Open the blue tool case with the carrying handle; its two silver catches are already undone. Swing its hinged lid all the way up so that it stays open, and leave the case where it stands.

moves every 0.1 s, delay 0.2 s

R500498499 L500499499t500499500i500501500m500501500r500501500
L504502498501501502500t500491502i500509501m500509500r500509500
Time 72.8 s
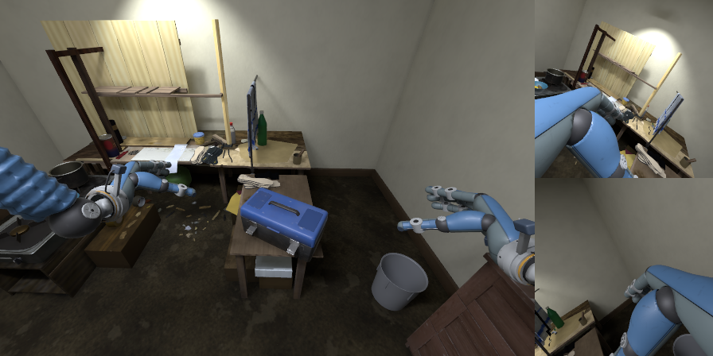C535 R613606365450550571577487563153t526483696i537667699m507668700r478668694e637479290 L420604399560550563570507429154t526517696i537333699m507332700r478331694e364484302

L512508497503502504500t500489501i500512501m500512500r500512500
L522516495505504507500t500484501i500514501m500512500r500512500
L532524494506506510500t500488500i500512500m500512500r500512500
L540531494508508513500t500488500i500511500m500512500r500512500
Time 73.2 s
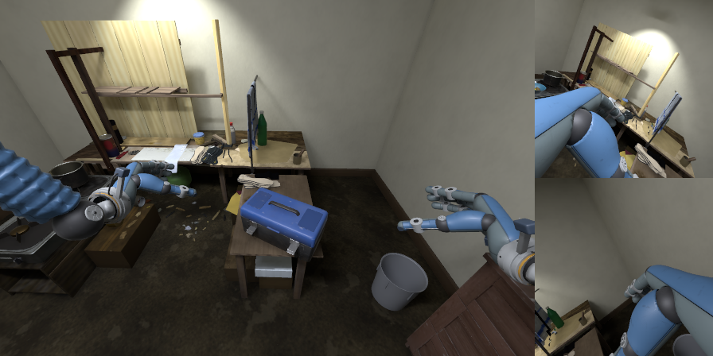C535 R613606365450550571577487563153t526483696i537667699m507668700r478668694e637479290 L422606399559550563568510428138t527507698i537344700m507342700r478342694e365484304

L547536493509510515500t500489500i500511500m500512500r500512500
L550539493510511516500t500495500i500504500m500505500r500505500
L551541493510511516500t500496500i500504500m500505500r500505500
L552541494510511516500i500501500m500501500r500504500
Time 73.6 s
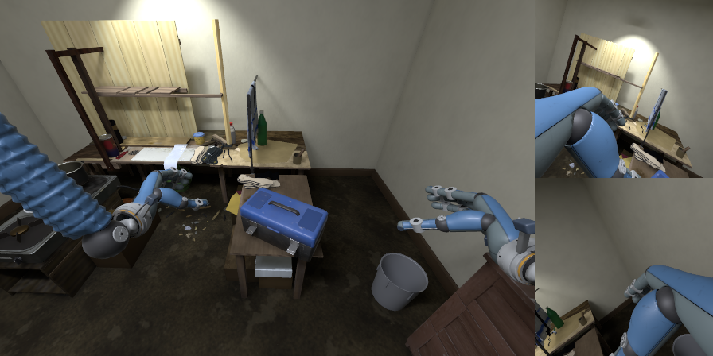C535 R613606365450550571577487563153t526483696i537667699m507668700r478668694e637479290 L435617397556554563559527424107t527491698i537359700m507357699r478357694e375494318

R499498498 L552542495510511516500t500488500i500506500m500504500
L551542496510511516500t500496500i500502500m500502500
L551542497510511516500t500488500i500508500m500505500
L550542499510511516500t499505500i500498500m500501500
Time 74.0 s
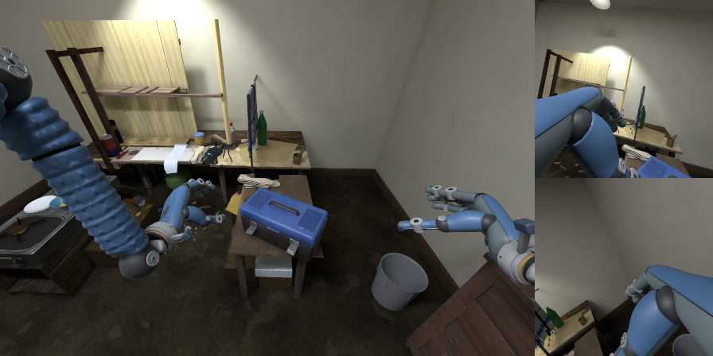C535 R613606365450550571577487563153t526483696i537667699m507668700r478668694e637479290 L450629396553557563544544422101t527487698i537362700m507360700r478361694e393511334

L550542500510510516500
L549543502510510516500
L548544504510510516500
L547544507510510517500
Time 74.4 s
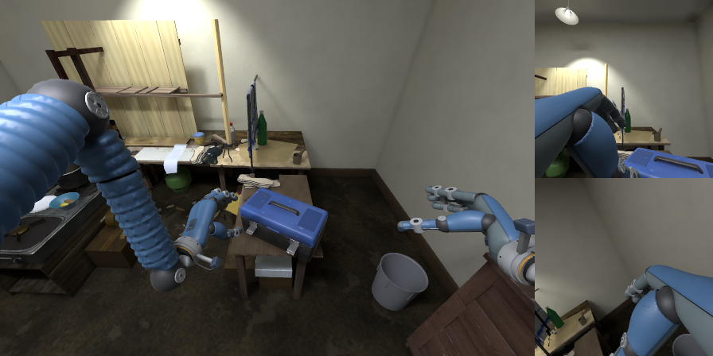C535 R612606365450550571577487563153t526483696i537667699m507668700r478668694e636479290 L467644396550559563524561424096t526485698i537363700m507363700r478361694e411528343

L546544510510510517500
L545543513510510517500
L543543517510510517500
L538541520509509517500
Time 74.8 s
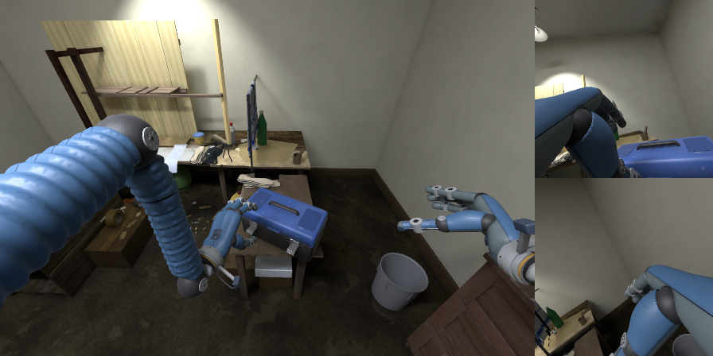C535 R612606365450550571577487563153t526483696i537667699m507668700r478668694e636479290 L485661399546561565499573432100t526488698i537362700m507362700r478361694e429544345

L532537523509508515500
L524531523507507513500
L518524521506505511500
L511515516504503508500
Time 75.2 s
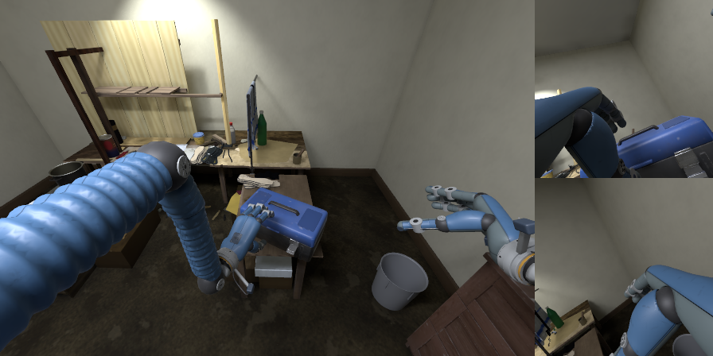C535 R612606365450550571577487563153t526483696i537667699m507668700r478668694e636479290 L498676406542561567478579442100t526488698i537362700m507362700r478361694e443557343

L504507509
hold
hold
hold
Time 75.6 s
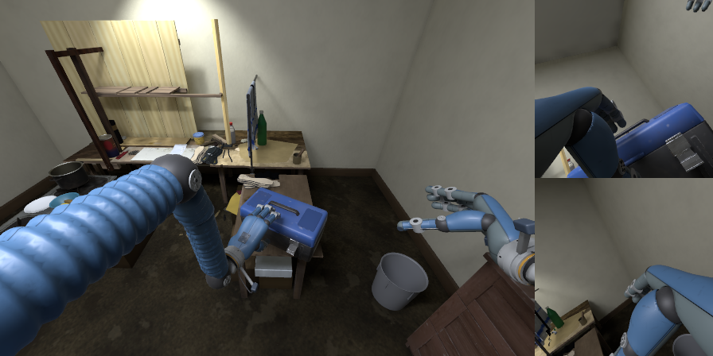C535 R612606365450550571577487563153t526483696i537667699m507668700r478668694e636479290 L502682410541561568469579447100t526488698i537362700m507362700r478361694e448563341

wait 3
L498498499
L497497499
hold
hold
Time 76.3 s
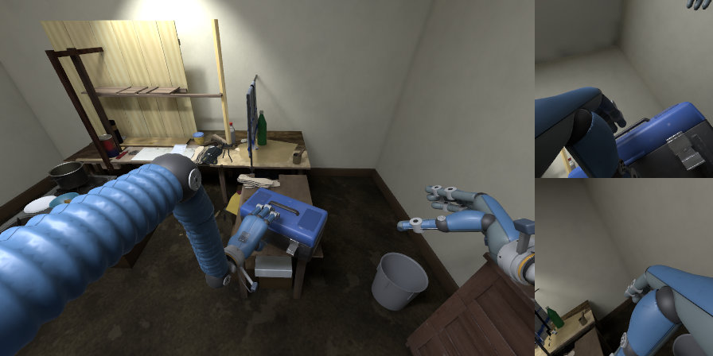C535 R612606365450550571577487563153t526483696i537667699m507668700r478668694e636479290 L502682411540562568469579447100t526488698i537362700m507362700r478361694e448563341

hold
L503501505
L506504512
L510506518
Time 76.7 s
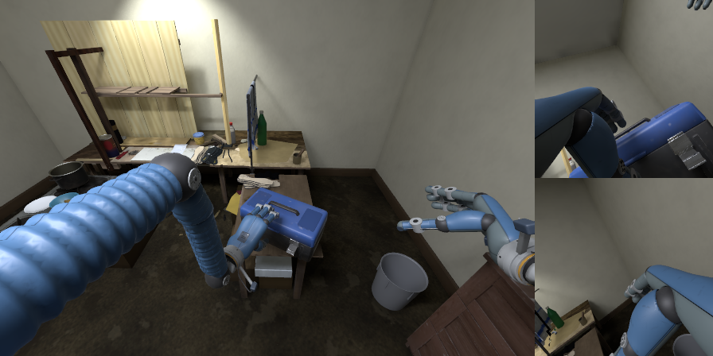C535 R612606365450550571577487563153t526483696i537667699m507668700r478668694e636479290 L501681411540562568469579447100t526488698i537362700m507362700r478361694e448563342

L511505520
L511503520
L510501519
L509499517
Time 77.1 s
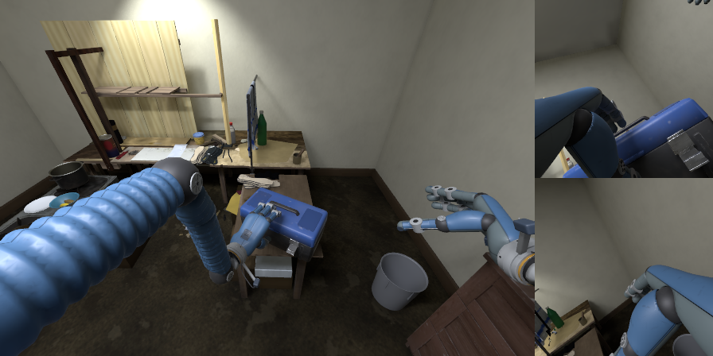C535 R612606365450550571577487563153t526483696i537667699m507668700r478668694e636479290 L504684416540562568469579447100t526488698i537362700m507362700r478361694e448566341

L508498513
L505496509
L503495505
L501491503t501500500
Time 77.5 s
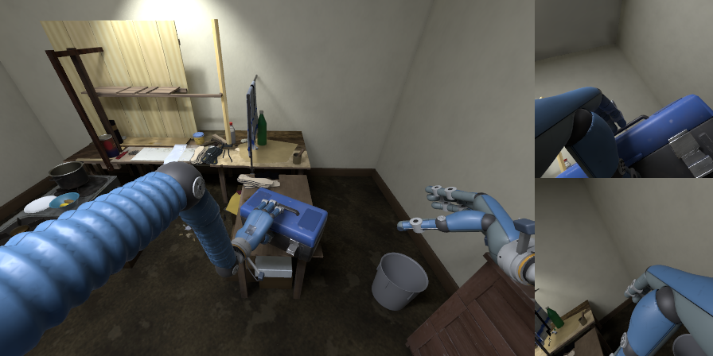C535 R612606365450550571577487563153t526483696i537667699m507668700r478668694e636479290 L507684422540562568469579447100t526488698i537362700m507362700r478361694e450568340

L501487501
L500482501
L501479501
L501475502t501496500
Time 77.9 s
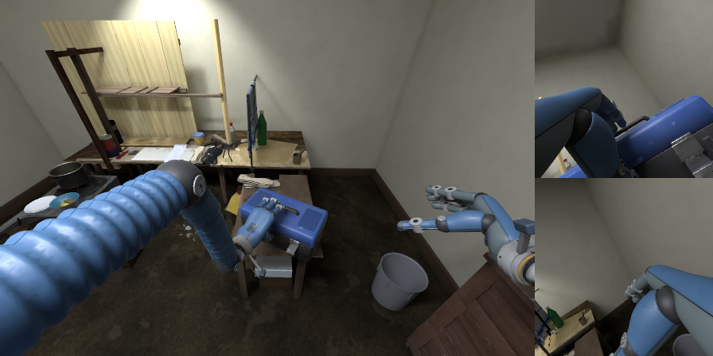C535 R612606365450550571577487563153t526483696i537667699m507668700r478668694e636479290 L508683424539562568469578446103t526491698i537362700m507362700r478361694e450566340

L502471502t500494500
L502466504t500493500
L503465506t500493500
L504464508
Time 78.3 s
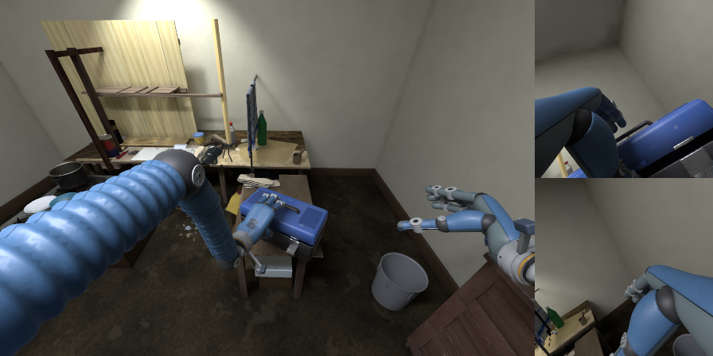C535 R612606365450550571577487563153t526483696i537667699m507668700r478668694e636479290 L508676424539562568469579446104t527492698i537362700m507362700r478361694e450559341

L505465510t501494500
L505468509e507476499
L505473508t500495500e505483499
L504481505e503489499
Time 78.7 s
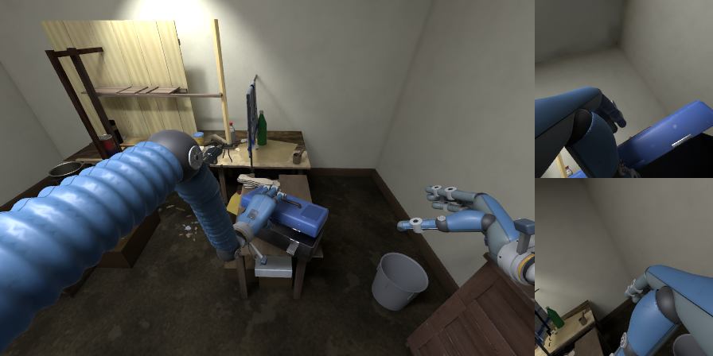C535 R612606365450550571577487563153t526483696i537667699m507668700r478668694e636479290 L510666426539562568469579446101t527489698i537362700m507362700r478361694e451549342

L502489503t500496501e501499500
L500495501e500504500
Le500506500
hold
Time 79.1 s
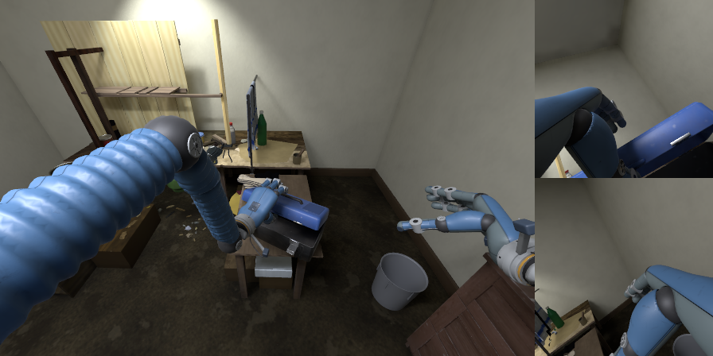C535 R612607365450550571577487563153t526483696i537667699m507668700r478668694e636479290 L511660428539562568469578446099t526487698i537362700m507362700r478361694e452543342

Lt500498500
L500494501t500501500i500508500m500508500r500508500
L502488504501501500500i500511500m500512500r500512500
L504481508t500501500i500511500m500512500r500512500
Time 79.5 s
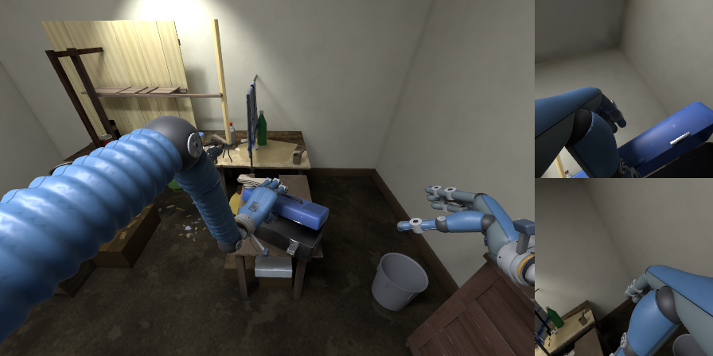C535 R612607365450550571577487563153t526483696i537667699m507668700r478668694e636479290 L511659428540562568469579446099t526487698i537362700m507362700r478361694e452543342

L506477511499501501500t500501500i500512500m500512500r500512500
L507475513498500501500i500512500m500512500r500512500e492483501
L508475514497500501500i500512500m500512500r500512500e486483502
L507478514497500501500t500499500i500513500m500512500r500512500
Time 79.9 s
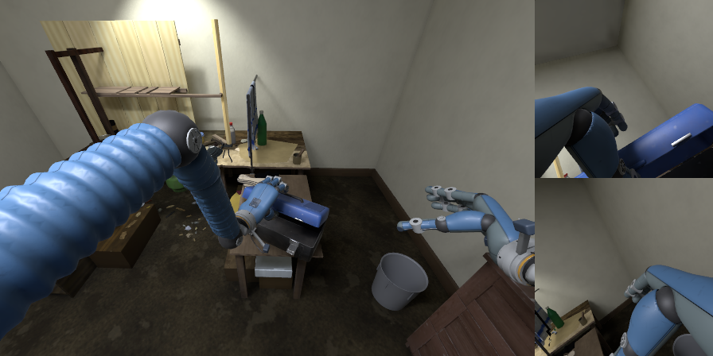C535 R612607365450550571577487563153t526483696i537667699m507668700r478668694e636479290 L512655431540562568468579447089t526491698i537375700m507376700r478375694e452540342

L507480513497500501500t500499500i500513500m500512500r500512500
L507482513498500502500i500513500m500512500r500512500
L508484513498500502500i500513500m500512500r500512500
L507487513498500502500i500513500m500512500r500512500
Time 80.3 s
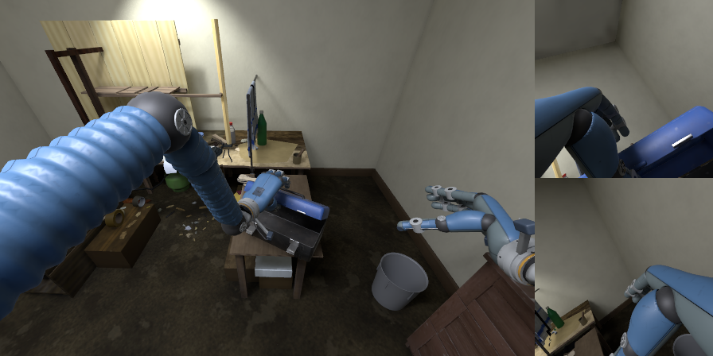C535 R612606365450550571577487563153t526483696i537667699m507668700r478668694e636479290 L515648435539565565467576444074t526493698i537392700m507392700r478391694e449532342

L506490511497500501500t500494500i500500499m500499499r500505500
L505492510498500501500t500490500i500498498m500496499
L506491511498500501500t500486500i500499498m500496499
L507490512498500501500t501486500i500503499m500500499
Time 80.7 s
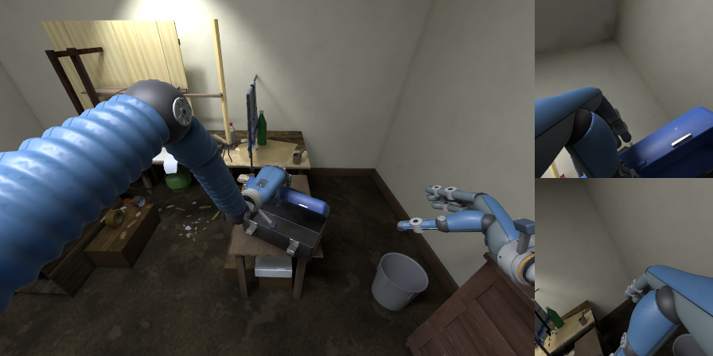C535 R612606365450550571577487563153t526483696i537667699m507668700r478668694e636479290 L518645440537569563465573441060t526492698i537406700m507405700r478405694e450528341

L508490514498500501500
L509490516498500502500t500486499i500511500m500510500r500508500
L510491517498500502500t500488499i500511499m500511500r500510500
L512491520497500502500t500489499i500510499m500510500r500510500
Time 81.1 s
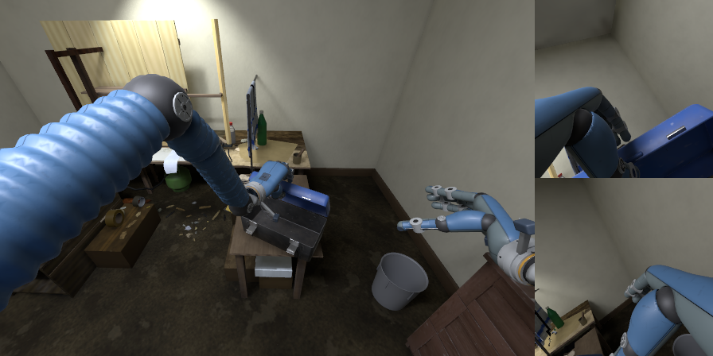C535 R612606365450550571577487563153t526483696i537667699m507668700r478668694e636479290 L520642444536571561464571439048t527477698i537406698m507401698r478404694e451526340

L513493522496500502500t500486499i500511498m500512498r500508500
L515493526496500502500i500511498r500506500
L517495529496499502500
L519497532496499502500
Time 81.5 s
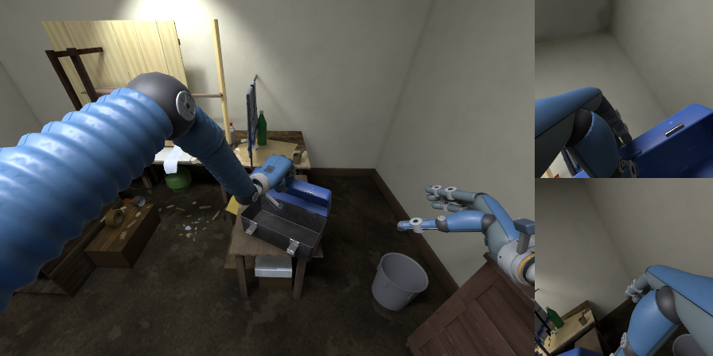C535 R612606365450550571577487563153t526483696i537667699m507668700r478668694e636479290 L524640451535574558462567437037t527473698i537412700m507407701r478416694e453525340

L520499533496499502500
L520502533496499502500r500502499
L519505532496499502500
L518507530496499501500
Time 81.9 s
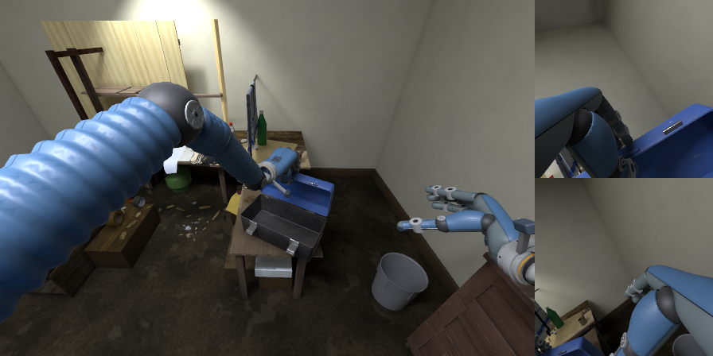C535 R612606365450550571577487563153t526483696i537667699m507668700r478668694e635479290 L531638462532578554460563433031t527469698i537415700m507410701r478419694e456530340

L515508526497499501500
L512508519498499500500
L509507513499499500500
L505506507t500489498i499511498m501512497
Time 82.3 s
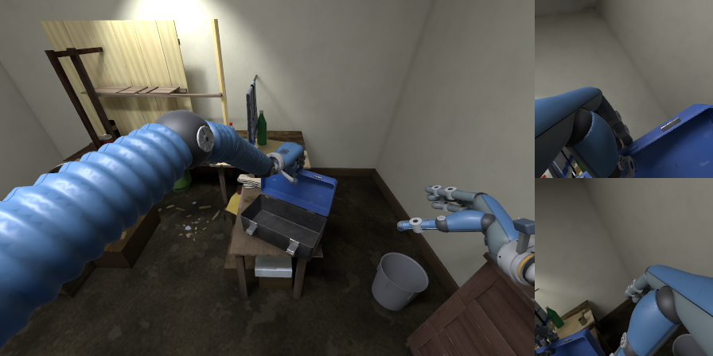C535 R612606365450550571577487563153t526483696i537667699m507668700r478668694e635479290 L537640473529582549458557430024t527464697i537417699m507412701r478420693e459542340

Lt500492499i499509498m500510498
L498503498t500496500i499508498m500508499
Lt501496499m500507497
Lt501493499
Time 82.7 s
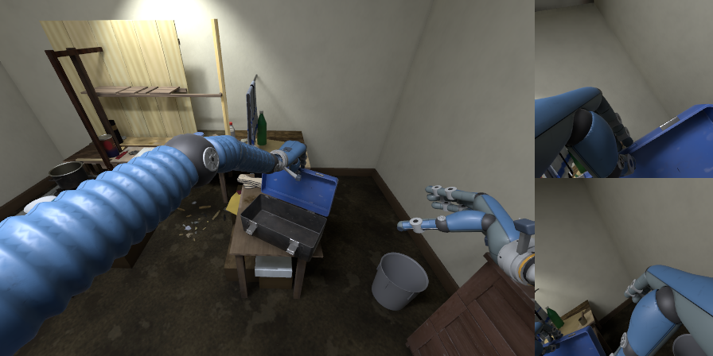C535 R612606365450550571577487563153t526483696i537667699m507668700r478668694e635479289 L540641478529583548458556429016t527460697i537420700m507416701r478421693e460552339

L497504494t501491499
L498504494t500494499i500503499m501503498
L502504496t500498500i500501500m500501500
L502504499t500502500i500499500m500499500r500499500
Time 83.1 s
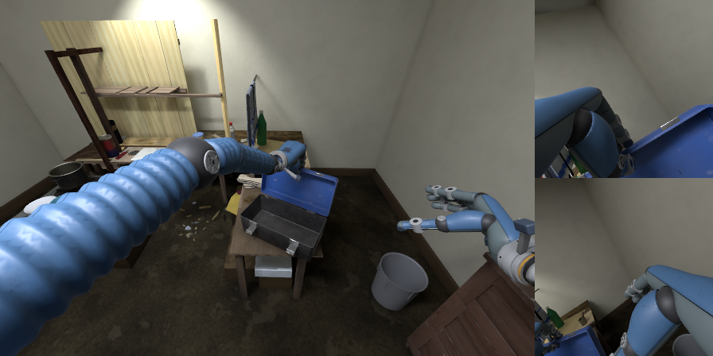C535 R611606365450550571577487563153t526483696i537667699m507668700r478668694e635479290 L540641479529582549458557430015t527461697i536422699m506418700r478421693e460553339

L502503500t500504500i500499500m500498500r500497500
L500501500499501500500t500505500i500499500m500497500r500496500
L498497496t500505500i500498500m500496500r500495500
L496494492t500509500i500481501m500486499r500480501e494503501
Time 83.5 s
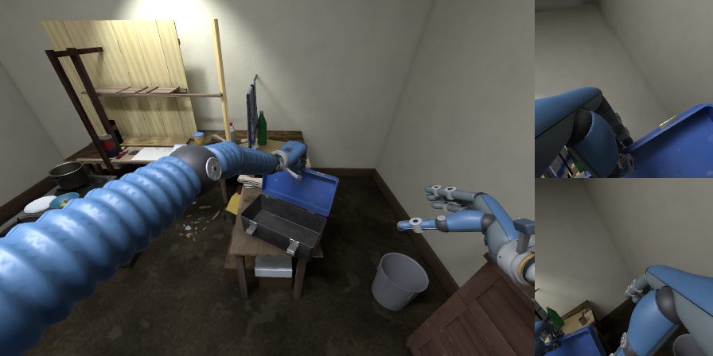C535 R611606365450550571577487563153t526483696i537667699m507668700r478668694e635479289 L541642480529583548458556429019t527462697i537418700m506416701r478420693e460558338

L494488486502500499500t500515501i500463499m500467502r500473501e494477504
L491482481502499499500t500520500i500458500m500466499r500471500e493460506
L487478475502499499500t500522500i500472499m501469499r500472500e494447505
L484476469502500499500t500518500i500480500m501479498r500481501e493445503
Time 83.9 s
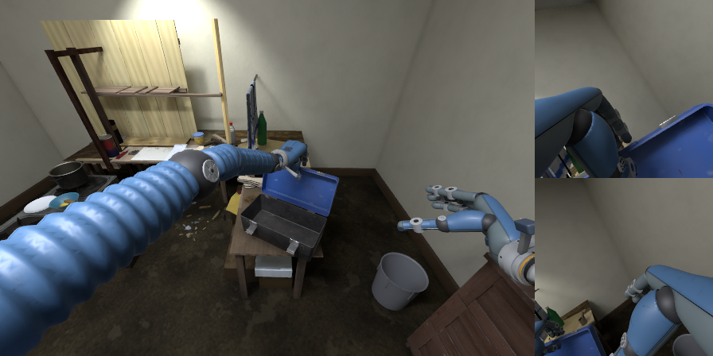C535 R612606365450550571577487563153t526483696i537667699m507668700r478668694e635478289 L541641480529582548458557429047t527472698i537400701m506399701r478400694e459558339

L482477464502501498500t500510500r500482500
L478478458503501498500t500501500r500489499
L474480452503501497500t500496500r500493499
L471483445504501497500t500494500
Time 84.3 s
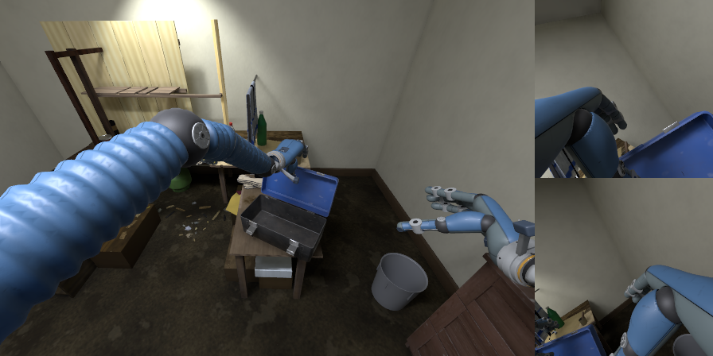C535 R612607365450550571577487563153t526483696i537667699m507668700r478668694e636480290 L536635472530579553460561432104t527496698i537366700m507365700r478371694e456537340

L468486442504501497500t500494500
L470489445503501497500t500494500
L474493451502501498500
L483496467
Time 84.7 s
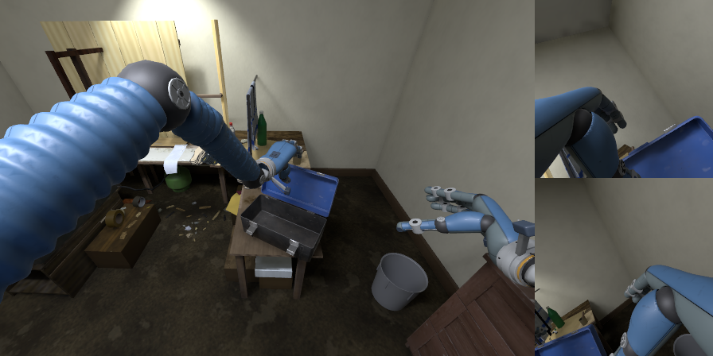C535 R611607365450550571576487563153t526483696i537667699m507668700r478668694e636480290 L528629458532574559463567436101t527491698i537364700m507364700r478364693e451519338

L492498482499502499500
hold
L500499497
hold
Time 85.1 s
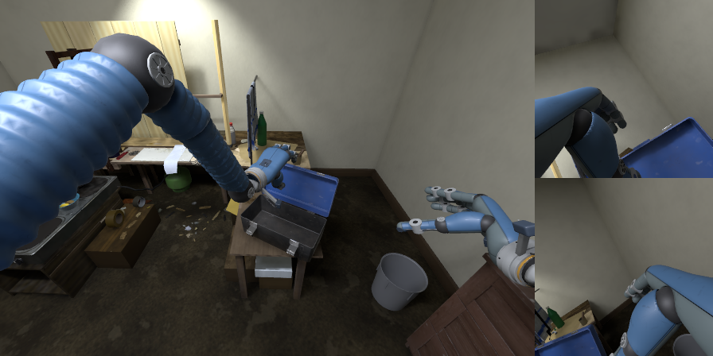C535 R612607365450550571577487563153t526483696i537667699m507668700r478668694e636480290 L519627444534571562465571439097t527487698i537364700m507364700r478364693e447512338

hold
hold
hold
hold
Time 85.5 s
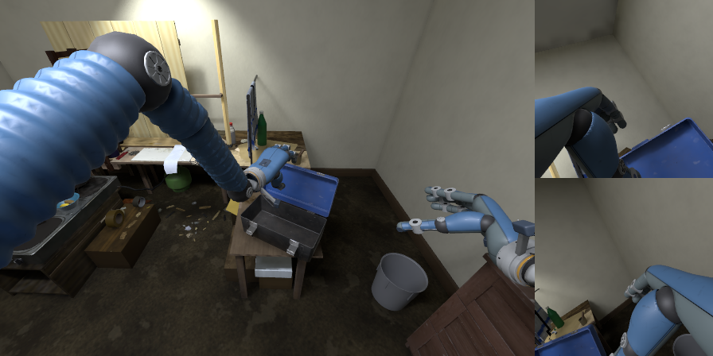C535 R612607365450550571577487563153t526483696i537667699m507668700r478668694e636480290 L520627443535571561464570438097t527487698i537364700m507364700r478364693e446512338

hold
hold
hold
L499498499
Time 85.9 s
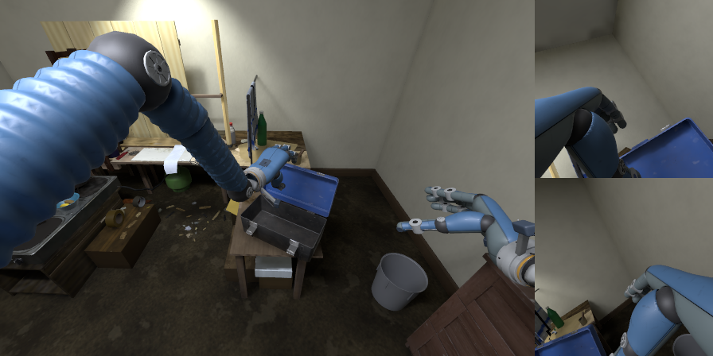C535 R612607365450550571577487563153t526483696i537667699m507668700r478668694e636480290 L520627443535571561464570438097t527487698i537364700m507364700r478364693e446512338

hold
hold
hold
hold
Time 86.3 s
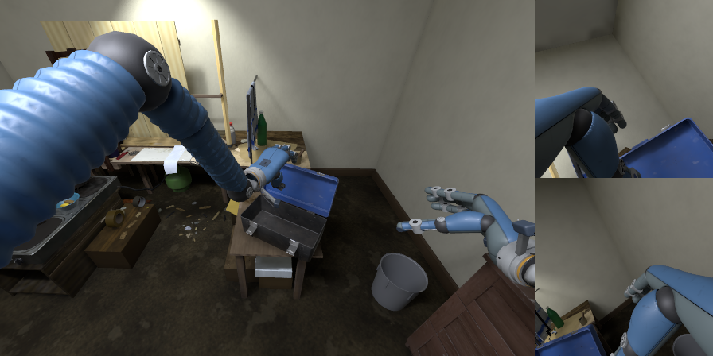C535 R612607365450550571577487563153t526483696i537667699m507668700r478668694e636480290 L520627443535571560464570438097t527487698i537364700m507364700r478364693e446512338

done
